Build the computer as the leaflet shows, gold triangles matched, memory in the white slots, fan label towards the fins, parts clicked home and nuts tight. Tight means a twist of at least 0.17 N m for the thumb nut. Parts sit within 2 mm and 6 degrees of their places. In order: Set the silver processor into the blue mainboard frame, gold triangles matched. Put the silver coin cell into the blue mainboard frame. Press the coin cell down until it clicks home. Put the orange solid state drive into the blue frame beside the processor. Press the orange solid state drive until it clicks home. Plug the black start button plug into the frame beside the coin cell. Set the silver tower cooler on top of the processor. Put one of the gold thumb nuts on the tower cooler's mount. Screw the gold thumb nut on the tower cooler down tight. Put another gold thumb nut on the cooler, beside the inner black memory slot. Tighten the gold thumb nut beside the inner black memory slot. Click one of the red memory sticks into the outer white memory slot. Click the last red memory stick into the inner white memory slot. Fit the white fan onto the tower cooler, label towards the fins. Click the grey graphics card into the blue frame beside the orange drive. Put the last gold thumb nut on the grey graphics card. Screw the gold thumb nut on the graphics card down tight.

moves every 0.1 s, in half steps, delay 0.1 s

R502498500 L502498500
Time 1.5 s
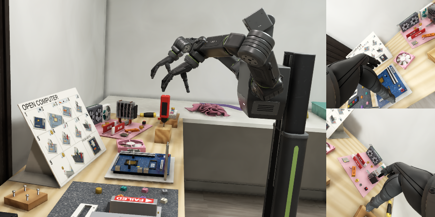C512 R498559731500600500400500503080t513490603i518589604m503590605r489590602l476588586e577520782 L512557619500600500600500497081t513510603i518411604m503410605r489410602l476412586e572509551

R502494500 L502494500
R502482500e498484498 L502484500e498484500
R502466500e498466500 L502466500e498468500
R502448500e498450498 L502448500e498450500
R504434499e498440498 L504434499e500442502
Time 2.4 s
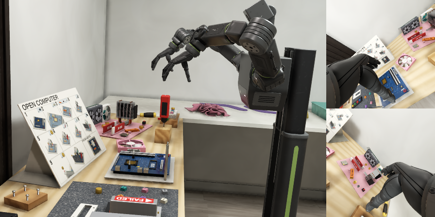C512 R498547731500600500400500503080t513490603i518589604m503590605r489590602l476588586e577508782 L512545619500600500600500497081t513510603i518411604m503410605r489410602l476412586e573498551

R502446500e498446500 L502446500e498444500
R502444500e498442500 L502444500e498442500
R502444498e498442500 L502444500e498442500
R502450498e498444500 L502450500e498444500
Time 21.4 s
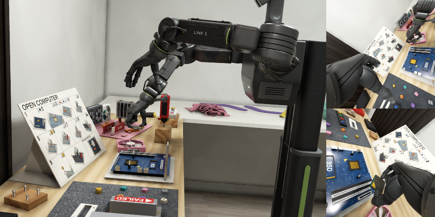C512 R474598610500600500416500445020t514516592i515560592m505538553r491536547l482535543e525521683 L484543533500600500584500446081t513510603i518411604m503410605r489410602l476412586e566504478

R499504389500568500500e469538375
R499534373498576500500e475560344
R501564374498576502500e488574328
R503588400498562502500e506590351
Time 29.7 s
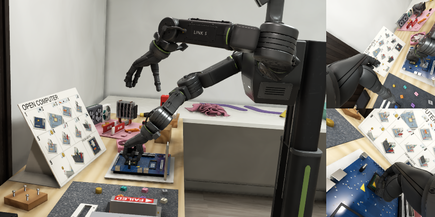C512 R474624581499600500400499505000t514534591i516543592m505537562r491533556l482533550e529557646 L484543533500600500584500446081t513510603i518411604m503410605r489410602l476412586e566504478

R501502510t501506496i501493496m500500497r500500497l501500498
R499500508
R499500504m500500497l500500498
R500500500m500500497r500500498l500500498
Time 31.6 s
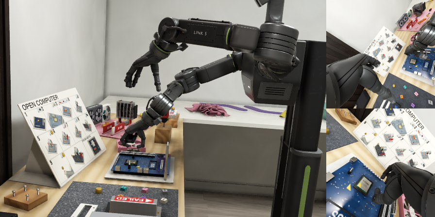C512 R474609588499600501400499502017t514519591i514560591m505537562r492534555l482533549e526552655 L484543533500600500584500446081t513510603i518411604m503410605r489410602l476412586e566504478

R503412643510482499500e492392637
R504422651510482499500e511400640
R505430657508484497500e531420639
R504436659508484499500e549434638
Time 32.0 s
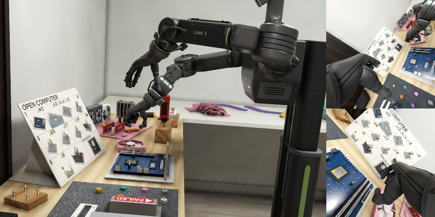C512 R474596610498600505400498493017t514519591i514560591m505537563r492534556l482533550e524537677 L484543533500600500584500446081t513510603i518411604m503410605r489410602l476412586e566504478

R504442661508484499500
R504446663508484499500
R504452663508484501500
R504456663508484501500
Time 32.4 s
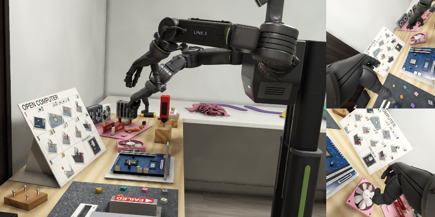C512 R474587635498600509401499484017t514519591i514560591m505537563r492534556l482533550e533528698 L484543533500600500584500446081t513510603i518411604m503410605r489410602l476412586e566504478

R503462665508484501500
R503466665508484501500
R503470667508484501500
R505476667508484501500
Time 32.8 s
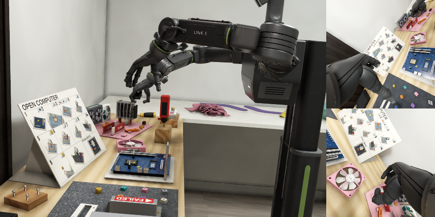C512 R474581661496599513403500475017t514519591i514560591m505537563r492534556l482533550e548523714 L485543533500600500584500446081t513510603i518411604m503410605r489410602l476412586e566504478

R505482667509484503500
R503488667509484503500
R503496667509484503500
R503504667509482503500
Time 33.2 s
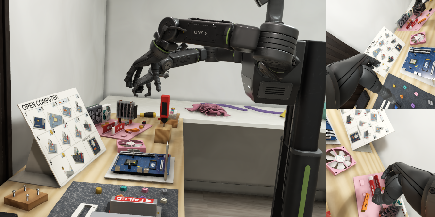C512 R474578687494598516406500466017t514519591i514560591m505537563r492534556l482533550e562521724 L485543533500600500584500446081t513510603i518411604m503410605r489410602l476412586e566504478

R505516665509482503500e541498518
R504528663509482505500
R503550655509482505500
R504568645509482505500
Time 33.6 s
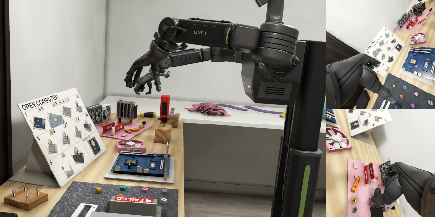C512 R474581713491598519410500457017t514519591i514560591m505537563r492534556l482533550e570521727 L485543533500600500584500446081t513510603i518411604m503410605r489410602l476412586e566504478

R503584615509484505500
R505592584
R503586550
R504572526
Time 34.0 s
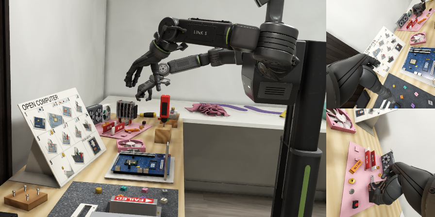C512 R474594731488597521413500450017t514519591i514560591m505537563r492534556l482533550e569526726 L484543534500600500584500446081t513510603i518411604m503410605r489410602l476412586e566504478

R503546510502498502500
hold
R502506500
hold
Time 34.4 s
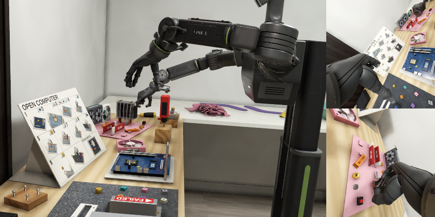C512 R475602734487597522414500450017t514519591i514560591m505537563r492534556l482533550e567531725 L484543533500600500584500446081t513510603i518411604m503410605r489410602l476412586e566504478

hold
hold
hold
R502498498
R501498496
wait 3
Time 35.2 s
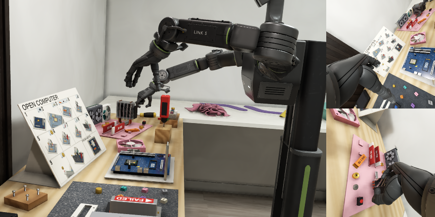C512 R475602733487597522414500449017t514519591i514560591m505537563r492534556l482533550e567531725 L485543533500600500584500446081t513510603i518411604m503410605r489410602l476412586e566504478

R504512499
R506528499
R508552499
R506568499
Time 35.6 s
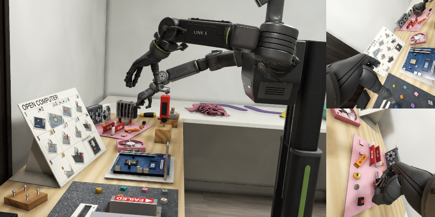C512 R475604733487597522414500449017t514519591i514560591m505537563r492534556l482533550e566531725 L485543533500600500584500446081t513510603i518411604m503410605r489410602l476412586e566504478

R504578499
R504582499500502500500e472546476
R504580499e472548472
R504574499e473548472
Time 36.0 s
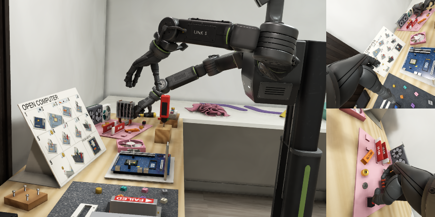C512 R475617733487597522414500450017t514519591i514560591m505537563r492534556l482533550e564538722 L484543533500600500584500446081t513510603i518411604m503410605r489410602l476412586e566504478

R502564500500500500500
R504552499
R502538500
R502524500
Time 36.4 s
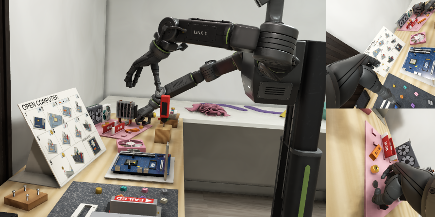C512 R475627733487597522414500450017t514519591i514560591m505537563r492534556l482533550e560545718 L484543533500600500584500446081t513510603i518411604m503410605r489410602l476412586e566504478

R502512498
hold
hold
hold
R502500500
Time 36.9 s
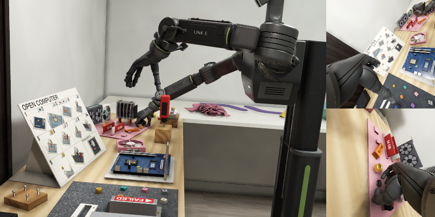C512 R475629733487597522414500450017t514519591i514560591m505537563r492534556l482533550e559547716 L485543533500600500584500446081t513510603i518411604m503410605r489410602l476412586e566504478

hold
R502502500
hold
Ri499500501
R502502500
Rt499499500
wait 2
Rt501505500i500495501
hold
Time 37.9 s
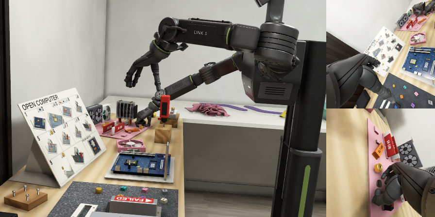C512 R475629733487597522414500450017t513518591i514560591m505537563r492534556l482533550e559548716 L485543533500600500584500446081t513510603i518411604m503410605r489410602l476412586e566504478

Ri501495500
Ri501495500
Rt500502500i500495500
hold
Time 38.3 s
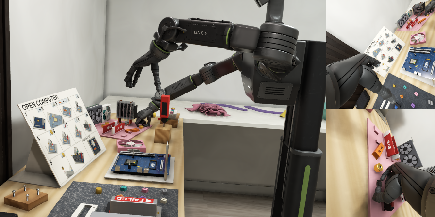C512 R475629733487597522413500450009t514523591i515554591m505537563r492534556l482533550e559548716 L485543533500600500584500446081t513510603i518411604m503410605r489410602l476412586e566504478

R502500500t500502500i500496501
Rt500499500i500499500
Rt501503498i501497498m500500498r500500499l500500499
Rm500500497r500500497l500500498
Rt501505499i501496499
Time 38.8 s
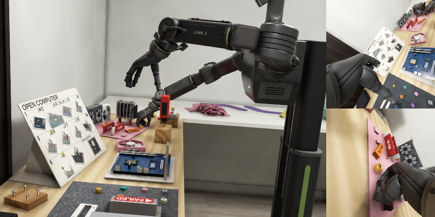C512 R475629733487597522414500450008t514524590i515552591m505537562r492534555l482533550e559548716 L484543533500600500584500446081t513510603i518411604m503410605r489410602l476412586e566504478

Rt500504499m500500497l501500498
Rr500501498l501501498
R502502500
hold
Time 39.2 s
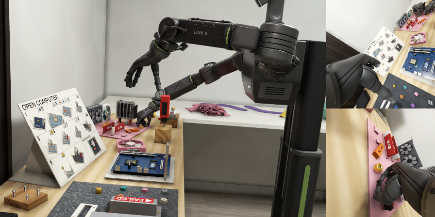C512 R475629733487597522414500450007t514525590i515552591m505537558r492534552l482533547e559548716 L485543533500600500584500446081t513510603i518411604m503410605r489410602l476412586e566504478

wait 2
R502496500
R502490500
R502484500
R502478500t501505498i501495498m500500499r500500499l500500499
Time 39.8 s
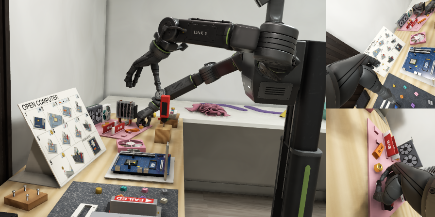C512 R475629733487597522414500450007t514525590i515552592m505537558r492535552l483534546e559547716 L484543533500600500584500446081t513510603i518411604m503410605r489410602l476412586e566504478

R504472497m500500498r500500498
R502466498t501504499i500495498l500500498
R502448498m500500498r500501498l500501499
R502426498
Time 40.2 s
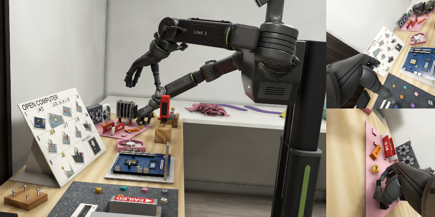C512 R475625733487597522413500450007t515525591i516551592m505537556r492535550l482534545e561544718 L485543533500600500584500446081t513510603i518411604m503410605r489410602l476412586e566504478

R503390491i501496498
R506360483
R508342473500498500500e548414537
R512336460500496500500t501506497i501495497m500501499r500500499l500500499e547420531
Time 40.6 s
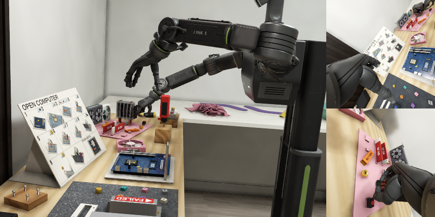C512 R475611732487597522414500450007t515524591i515551592m505537555r492536549l482535545e565535723 L484543533500600500584500446081t513510603i518411604m503410605r489410602l476412586e566504478

R516340443t501507497i501494497m500501498
R517346427498494498500t501508496i501493497r499501498
R521358408498492498500t500509496l500500499
R524372391500492500500i501492496m500500499
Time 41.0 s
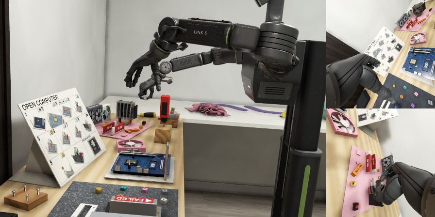C512 R477586725487597522415500448007t515524591i515551591m505538554r492536548l482535544e573523728 L485543533500600500584500446081t513510603i518411604m503410605r489410602l476412586e566504478

R528392374500490500500
R530410360500490500500t501509496
R532434348500490500500
R534454339500490498500e474486492
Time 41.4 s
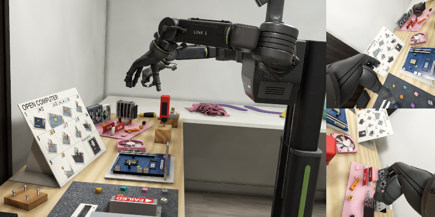C512 R481568707485597522417500444007t514524591i515551592m505538553r491536547l482535543e577519729 L485543533500600500584500446081t513510603i518411604m503410605r489410602l476412586e566504478

R536476335500490498500e459486486
R538494333498488498500
R536512333498488500500
R536526333498488500500
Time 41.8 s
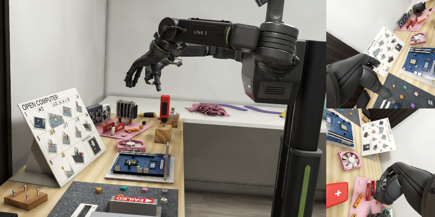C512 R485563682485597521420501440007t514524591i515551592m505538553r491536547l482535543e572517728 L485543533500600500584500446081t513510603i518411604m503410605r489410602l476412586e566504478

R536540337498490500500
R535552341498490500500e403514450
R535564345498490500500
R534574349498490500500
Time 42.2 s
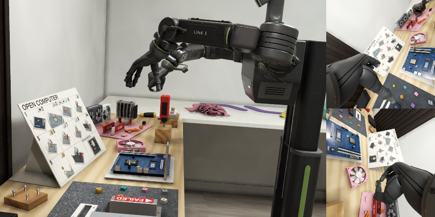C512 R490568656484597520424501436007t514524591i515551592m505538553r491536547l482535543e560519722 L484543533500600500584500446081t513510603i518411604m503410605r489410602l476412586e566504478

R533584356498490500500
R532592362498490500500
R529602370498490500500e417570405
R528614378498490500500e431580403
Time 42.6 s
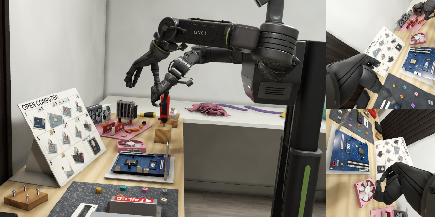C512 R495581633483597519427501432007t514524591i515551592m505538553r491536547l482535543e544525711 L484543533500600500584500446081t513510603i518411604m503410605r489410602l476412586e566504478

R526626391500492500500e445586405
R522634404500492500500e462592411
R519630426e480590424
R515622449498494500500e495580442
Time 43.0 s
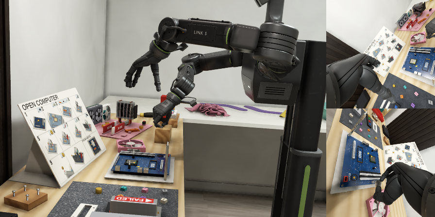C512 R499600614482597519430501428007t514524591i515551592m505538553r491536547l482535543e534538696 L484543533500600500584500446081t513510603i518411604m503410605r489410602l476412586e566504478

R510600472e504562461
R506580487
R504550497
R502526500500500502500
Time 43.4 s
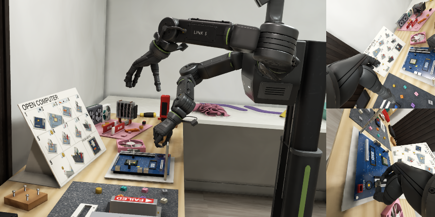C512 R500617607482597518432501427007t514524591i515551592m505538553r491536547l482535543e533549688 L484543533500600500584500446081t513510603i518411604m503410605r489410602l476412586e566504478

Rt501507497i501494497
Rt501504498i501496498
Rm500500501r500500501
Rr500499501l500500501
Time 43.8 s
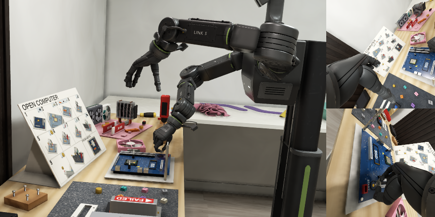C512 R500620607481597518432500427007t514524591i515551592m505538553r491536547l482535543e534551687 L484543533500600500584500446081t513510603i518411604m503410605r489410602l476412586e566504478

Rm500500502
hold
R501500504
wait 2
R503500504
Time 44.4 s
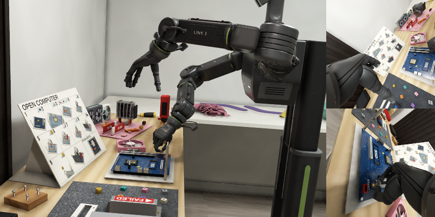C512 R500620607481597518432500427007t515524591i515551592m505538555r491535548l481535544e534551687 L484543533500600500584500446081t513510603i518411604m503410605r489410602l476412586e566504478

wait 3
R500500502
R498504502
R496508503498500500500
R498512500
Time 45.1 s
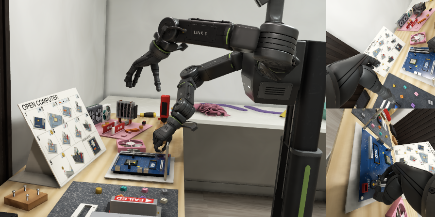C512 R500621607481597518432500427007t515524591i515551592m505538555r491535548l481535544e534551687 L484543533500600500584500446081t513510603i518411604m503410605r489410602l476412586e566504478

R498512500
R500512502
R500512502
R502514502
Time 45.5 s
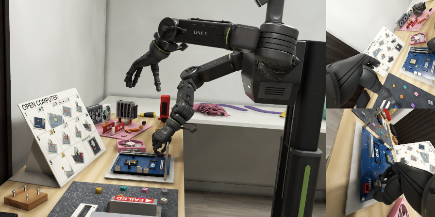C512 R500623607481597517432500427007t515524591i515551592m505538555r491535548l481535544e535552687 L484543533500600500584500446081t513510603i518411604m503410605r489410602l476412586e566504478

R502514502
R502510502
hold
R502498502i501495498
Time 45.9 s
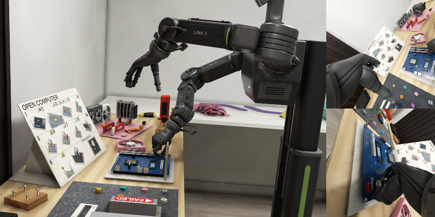C512 R500625607481597517432500427007t514524591i515551592m505538555r491535548l481535544e535554687 L484543533500600500584500446081t513510603i518411604m503410605r489410602l476412586e566504478

Rt501505498
Rm500500499
hold
Rr500501499l501500499
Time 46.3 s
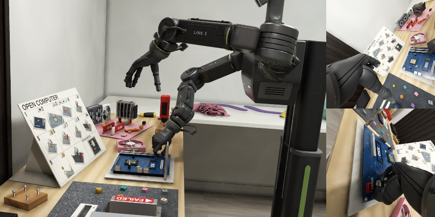C512 R500625607481597517432500427007t515524591i516551592m505538554r491535548l481535544e535554687 L484543533500600500584500446081t513510603i518411604m503410605r489410602l476412586e566504478

hold
Rt500504499
Rt500502499i500498499l500500501
Rt500499500i500501500r500499501
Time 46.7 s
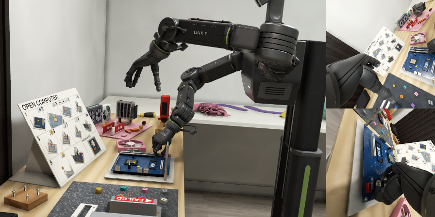C512 R500625607481597517432500427007t515524591i516551592m505538554r491536547l482535543e535554687 L484543533500600500584500446081t513510603i518411604m503410605r489410602l476412586e566504478

hold
Rt500498500i500502500
Rt499494500i499507500m500499503r500500502l500500501
Rt500497500m500499505r500500503
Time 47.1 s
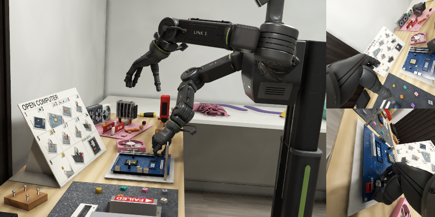C512 R500625607481597517432500427010t515523591i515553592m505538554r491535548l482535544e535554687 L484543533500600500584500446081t513510603i518411604m503410605r489410602l476412586e566504478

Rm500499506r500499503l501498503
Rm500500505r500500503l501499503
R502494502m500500504
R502488502r500500502l500500501
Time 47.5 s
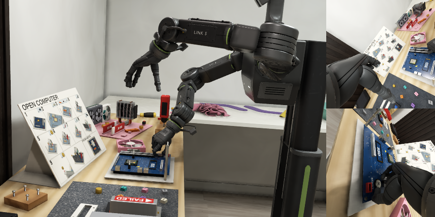C512 R500625607481597517432500427015t514520591i515559592m505537560r491535552l482533547e535554687 L484543533500600500584500446081t513510603i518411604m503410605r489410602l476412586e566504478

R500488502l500500501
Rr500500501l500500501
Rr500500501l500500501
Rl500500501
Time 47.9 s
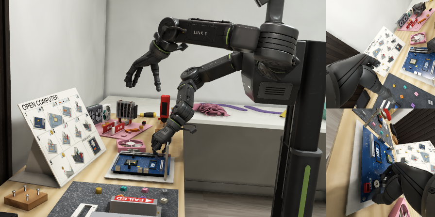C512 R500623607481597517432500427015t514520591i515559592m505537562r491535554l482533548e535553687 L484543533500600500584500446081t513510603i518411604m503410605r489410602l476412586e566504478

R502498502l500500501
Rr500499501
Rt500502500i500498500l501500501
Rt500505500i500495500r500499501
Ri500495500
Ri500495500
Ri501495500
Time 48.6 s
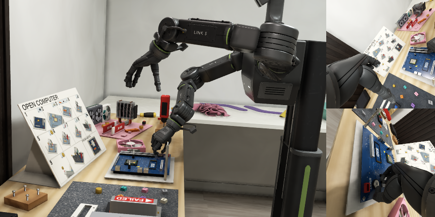C512 R500623607481597517432500427008t515524591i515554592m505537562r492534555l482533550e535553687 L484543533500600500584500446081t513510603i518411604m503410605r489410602l476412586e566504478

Rt500501500i501495500
Rt500502500i501495500
Rt500503500i500495500
Rt500503500i500495500
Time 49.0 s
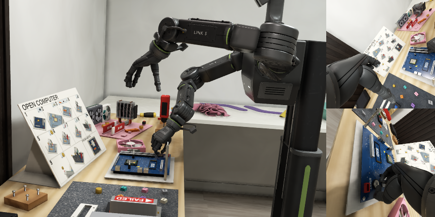C512 R500623607481597517432500427004t515526591i516549592m505537562r492534555l482533550e535553687 L484543533500600500584500446081t513510603i518411604m503410605r489410602l476412586e566504478

Rt500504499i500495499
Rt500504499i501496499
R502502502t500504500
R502508502t500504500
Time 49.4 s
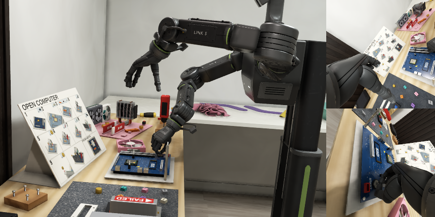C512 R500623607481597517432500427000t515531590i516543591m505536562r492534555l482533550e535553687 L484543533500600500584500446081t513510603i518411604m503410605r489410602l476412586e566504478

R502512502t500504500i500499500
R502516502t500504500
R502518502t500501499
R502520502t501503498i501496498m500500499r500500499l500500499
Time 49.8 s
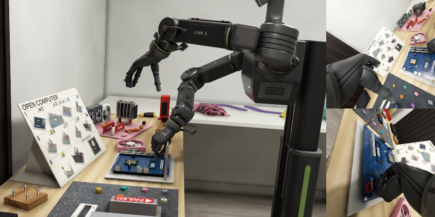C512 R500624607481597517432500427000t514534591i516543591m505537562r492534555l482533550e535554687 L485543533500600500584500446081t513510603i518411604m503410605r489410602l476412586e566504478

Rt501505497i501494497m500500497r500500497l500500498
Rt501506497
Rm500500497l501500498
Rm500500497r500500498l501500498
R505516503r500500498
